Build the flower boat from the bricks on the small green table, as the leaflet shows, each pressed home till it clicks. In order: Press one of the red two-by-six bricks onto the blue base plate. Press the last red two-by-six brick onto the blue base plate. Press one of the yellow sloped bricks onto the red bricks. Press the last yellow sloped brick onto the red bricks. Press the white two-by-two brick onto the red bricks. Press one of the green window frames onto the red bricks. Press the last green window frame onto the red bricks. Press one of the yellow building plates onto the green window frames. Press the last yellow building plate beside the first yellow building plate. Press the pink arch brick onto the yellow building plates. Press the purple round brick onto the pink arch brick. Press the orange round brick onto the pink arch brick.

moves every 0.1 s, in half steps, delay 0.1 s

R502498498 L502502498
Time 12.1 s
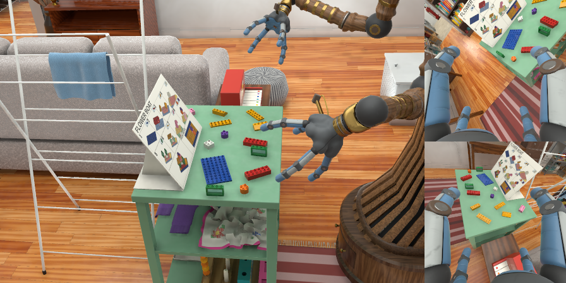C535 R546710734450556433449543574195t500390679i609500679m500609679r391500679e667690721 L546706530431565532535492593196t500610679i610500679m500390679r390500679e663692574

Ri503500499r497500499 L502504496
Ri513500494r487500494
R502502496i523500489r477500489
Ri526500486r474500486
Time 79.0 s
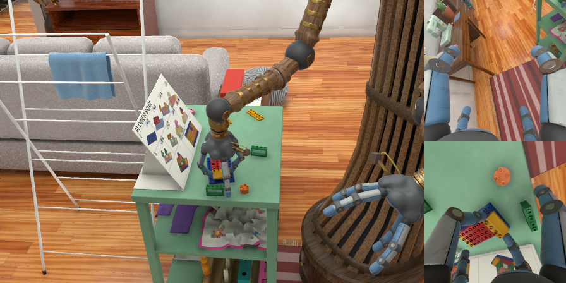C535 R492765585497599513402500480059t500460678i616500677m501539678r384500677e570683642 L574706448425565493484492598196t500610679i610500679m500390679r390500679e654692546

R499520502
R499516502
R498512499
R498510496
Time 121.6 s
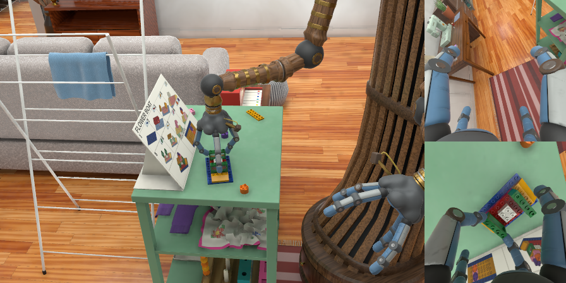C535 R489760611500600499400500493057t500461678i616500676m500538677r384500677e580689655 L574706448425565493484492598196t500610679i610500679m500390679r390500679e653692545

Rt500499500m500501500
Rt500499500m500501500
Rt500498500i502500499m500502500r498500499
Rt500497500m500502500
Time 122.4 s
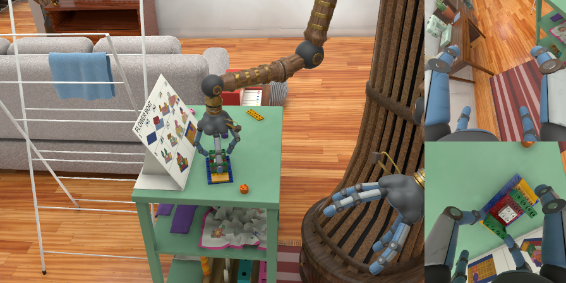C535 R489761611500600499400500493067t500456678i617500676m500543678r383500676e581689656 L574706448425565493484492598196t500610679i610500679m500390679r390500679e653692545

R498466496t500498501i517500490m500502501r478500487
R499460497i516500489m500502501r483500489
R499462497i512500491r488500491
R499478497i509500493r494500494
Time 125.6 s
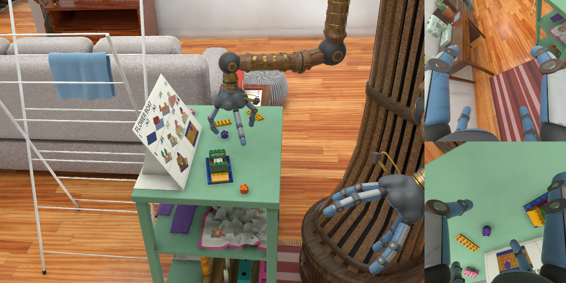C535 R506756646500600499404500474123t500424679i642500661m500566679r354500658e605693668 L574706448425565493484492598196t500610679i610500679m500390679r390500679e653692545

R526510553503492499500t500509500m500488500
R526510553502492501500t500512500m500488500
R526512553500492500500t500512500m500488499
R526510553501492498500t500512500m500488494
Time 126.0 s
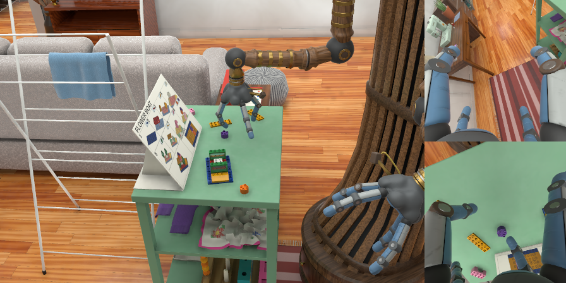C535 R512758659500600499405500467096t500436679i642500661m500552679r354500658e613693671 L574706448425565493484492598196t500610679i610500679m500390679r390500679e653692545

R526510553501490498500t500512500m500488490
R525510552502490501500t500512500m500489488
R526512553502492501500t500512496m500489489
R526510553501492498500t500512491m500496494
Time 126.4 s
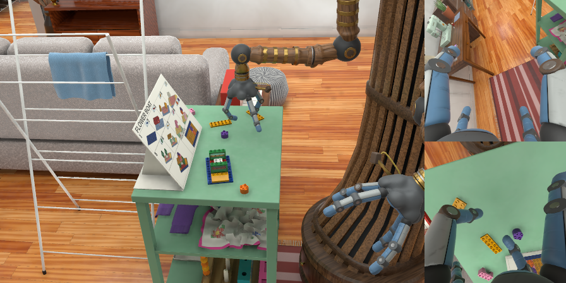C535 R518759671500600499408499460066t500451679i642500661m500537668r354500658e620692673 L574706448425565493484492598196t500610679i610500679m500390679r390500679e653692545

R527510551501492498500t500511489m500496497
R527510551500492500500t500511488
R526512553502492501500t500508497i503500497m500492496r501500501
R524510549502492501500t500497502i504500496m500499500r500500499
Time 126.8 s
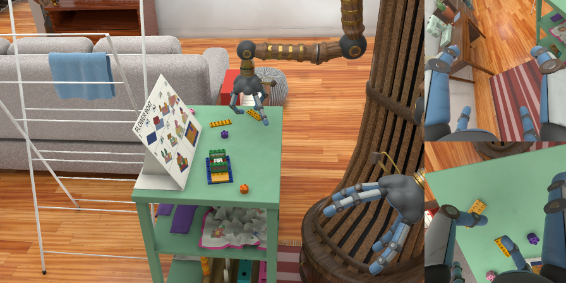C535 R525761684500600499411500454046t500466665i642500661m500532663r354500658e627691675 L574706448425565493484492598196t500610679i610500679m500390679r390500679e653692545

R523510544501492498500t500498499
R520510537501494498500t500501496r499500499
R515508530502494501500t500504496m500500499
R510510522502496501500t500506497i502500498m500490495r499500499
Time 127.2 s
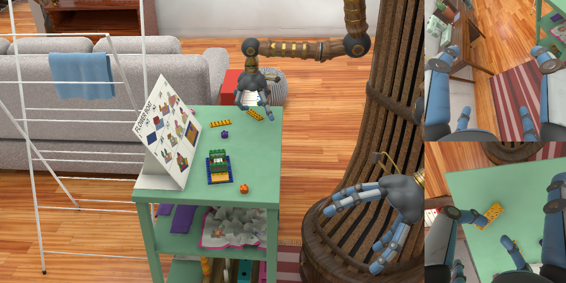C535 R530763694500600499414500449044t500467664i641500662m500531663r358500661e631690676 L574706448425565493484492598196t500610679i610500679m500390679r390500679e653692545

R507512516501498498500t500500499i505500496m500501500r497500497
R505514508501498498500t500500499i504500496m500498499r498500498
R502514501i503500497m500506503r495500496
R499514497i505500496
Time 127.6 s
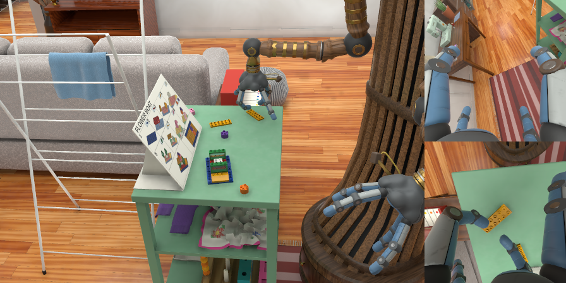C535 R531765697501600499415500447040t500469662i642500661m500528661r358500661e632690676 L574706448425565493484492598196t500610679i610500679m500390679r390500679e653692545

R499510497t500500501i505500496
R499506497i505500496
Ri503500497
hold
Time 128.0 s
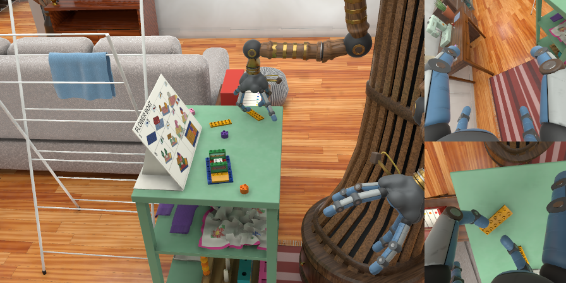C535 R531767697501600500415500447043t500469663i645500659m500531663r354500657e632690676 L574706448425565493484492598196t500610679i610500679m500390679r390500679e653692545

Ri502500498
Ri504500496
hold
R501514498
R505538499
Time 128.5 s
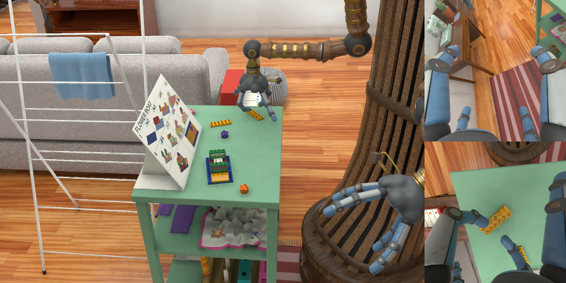C535 R531767697501600500415500447043t500469663i643500660m500531663r354500657e632690676 L574706448425565493484492598196t500610679i610500679m500390679r390500679e653692545

R505548499
R501544498
R499530497
hold
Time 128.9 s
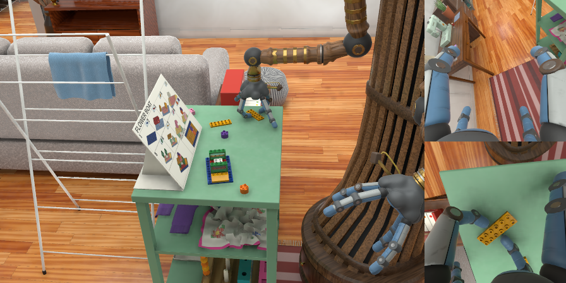C535 R532776697501600500415501447043t500469663i643500660m500531663r354500657e632690676 L574706448425565493484492598196t500610679i610500679m500390679r390500679e653692545

hold
Rt500505500i503500498m500496500
R501506498
Rt500505500
Rt500504501m500496501
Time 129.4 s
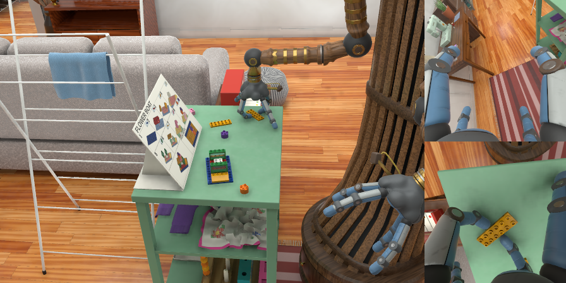C535 R532776697501600500415500447036t500473662i645500659m500528662r354500657e632690676 L574706448425565493484492598196t500610679i610500679m500390679r390500679e653692545

R499506497t500503501
Rt500503501m500496501
Rt500504501m500496501
Rt500500499i499500501m500499500r502500501
Rt500500499i494500505m500498498r505500504
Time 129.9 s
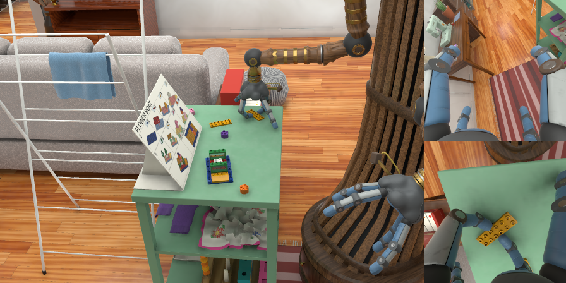C535 R532776697500600500415500447027t500478663i646500657m500524662r354500657e632690676 L574706448425565493484492598196t500610679i610500679m500390679r390500679e653691545

Ri492500506r507500506
R501504498t500502500i492500506m500497499r507500506
R501498498i493500506r508500506
R500488496i494500504r508500506
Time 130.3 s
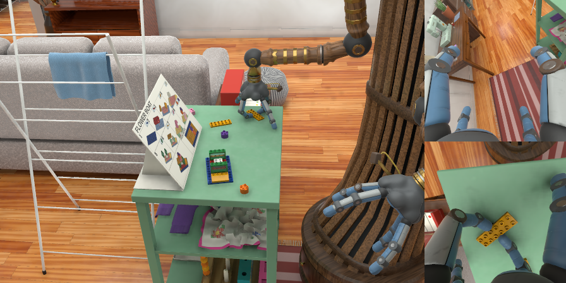C535 R532777697501600500415500447027t500477661i639500663m500524661r360500663e632690676 L574706448425565493484492598196t500610679i610500679m500390679r390500679e653692545

R497476493500502500500i493500505r507500505
R490468473500504500500r506500504
R477468442500508500500t500502499i496500503
R467472419500512500500
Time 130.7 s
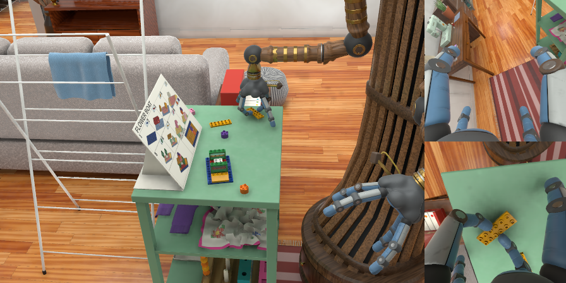C535 R531771695500600499414500449025t500478662i632500668m500523662r369500669e632690676 L574706448425565493484493598196t500610679i610500679m500390679r390500679e653692545

R462478407500514500500
R460484404501514498500
R460486404501512498500
R460486404498512499500
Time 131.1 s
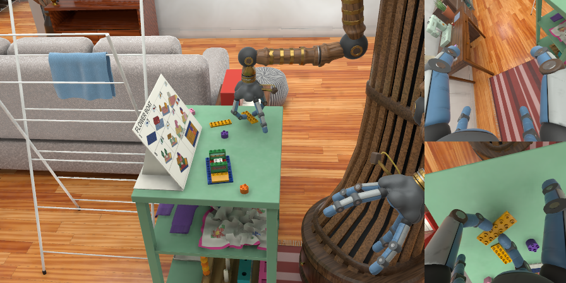C535 R524766676500600500409500458025t500478662i629500670m500523662r371500670e626691675 L574706448425565493484493598196t500610679i610500679m500390679r390500679e653692545

R461486402497514501500
R463484403500514500500
R461486402500512500500
R461488402498512499500
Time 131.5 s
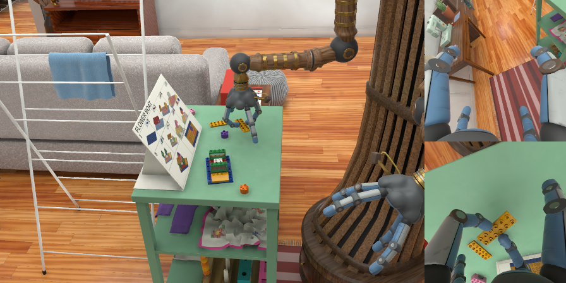C535 R515762654500600500405500468025t500478662i629500670m500523662r371500670e616692671 L574706448425565493484493598196t500610679i610500679m500390679r390500679e653692545

R460486404498514499500
R460486404497514501500
R463486403497512501500
R463486403500512500500
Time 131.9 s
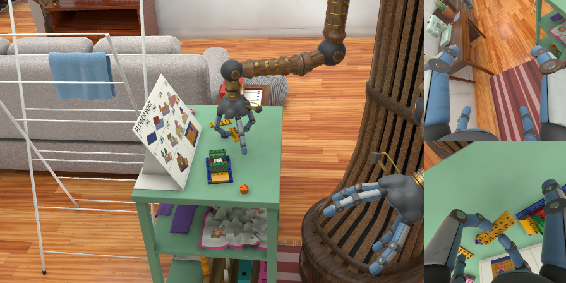C535 R506758633500600500402500478025t500478662i629500670m500523662r371500670e603693666 L574706448425565493484493598196t500610679i610500679m500390679r390500679e653692545

R461486402500514500500
R462488407498512499500
R467492419497510501500
R474500435497508501500
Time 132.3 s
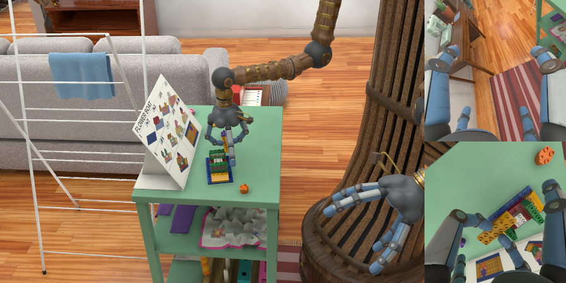C535 R498755612501600500401501488025t500478662i629500670m500523662r371500670e588691658 L574706448425565493484493598196t500610679i610500679m500390679r390500679e653692545

R483508455497506501500
R489514475499504502500
R495518490
R498518496
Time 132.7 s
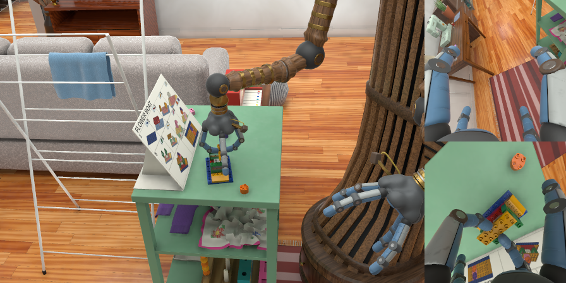C535 R494756602500600500400500493025t500478662i629500670m500523662r371500670e581689654 L574706448425565493484493598196t500610679i610500679m500390679r390500679e654692546

R499514497
R499508497
hold
hold
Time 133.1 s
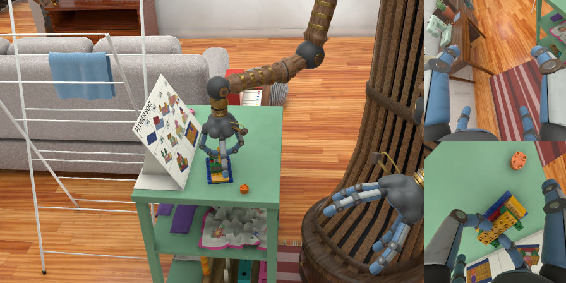C535 R494758601500600499400500493025t500478662i629500670m500523662r371500670e581689654 L574706448425565493484492598196t500610679i610500679m500390679r390500679e654692545

R498506499499500497500
R497508498499500495500
R497510498
R499510497
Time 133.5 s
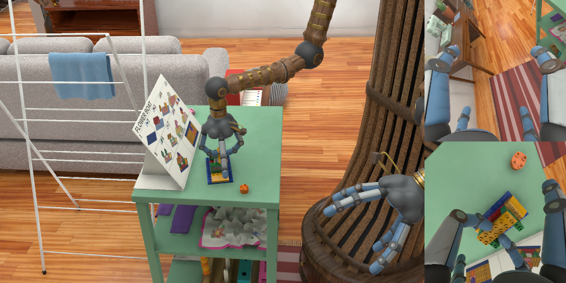C535 R494758602502600499400502493025t500478662i629500670m500523662r371500670e580688654 L574706448425565493484492598196t500610679i610500679m500390679r390500679e653692545

R501510498
R499512497
R499512497
hold
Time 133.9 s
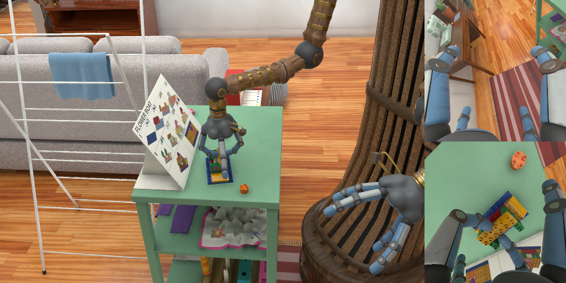C535 R494759602502600499400502493025t500478662i629500670m500523661r371500670e580688654 L574706448425565493484493598196t500610679i610500679m500390679r390500679e653692545

hold
Rt500506497i501500499m500492497r499500499
R501512498t500511493i499500500m500484491r501500500
R501514498t500516489i496500502m500477485r505500503
R501518498t500516488i492500504m500477484r508500505
R501522498i492500504r508500504
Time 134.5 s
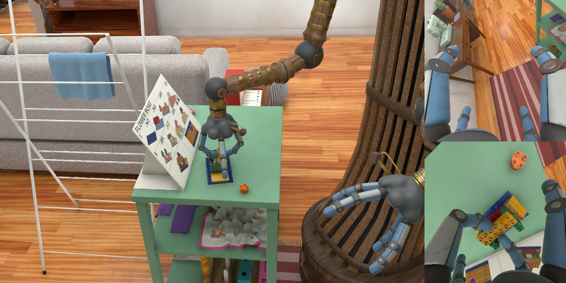C535 R494759602502600499400502493025t500478662i628500671m500523662r372500670e580688654 L574706448425565493484492598196t500610679i610500679m500390679r390500679e653692545

R499520497i492500504r508500504
R499524497t500516489i494500503m500476483r506500503
R501526498
R501526498
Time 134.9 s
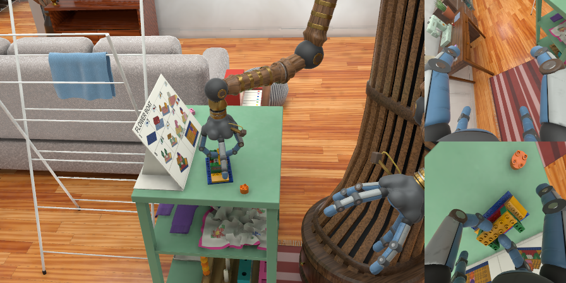C535 R494760602502600498400502493026t500478661i619500675m500523661r381500676e580688654 L574706448425565493484492598196t500610679i610500679m500390679r390500679e653691545

hold
hold
R501516498t500508495m500487493
R501508498t500500501m500499500
R501508498t500499500m500501500
